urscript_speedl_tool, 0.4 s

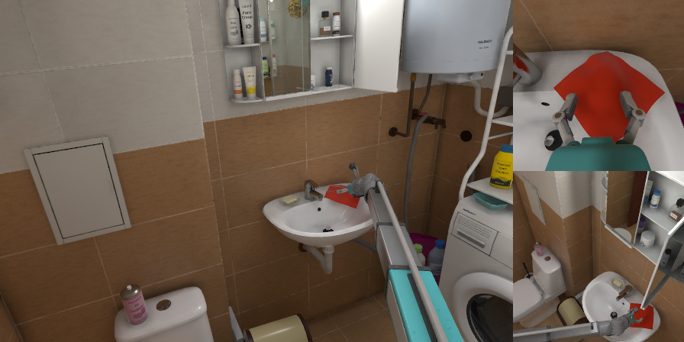R 345 664 1309, -32 49 81, 93 0 37, 60. Camera 1531, -3 38 92, 100 8 0

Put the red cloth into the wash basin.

speedl(in_tool([0.036, 0.029, 0.088, 0.01, -0.07, 0.01]), a=5)
rq_move(37)
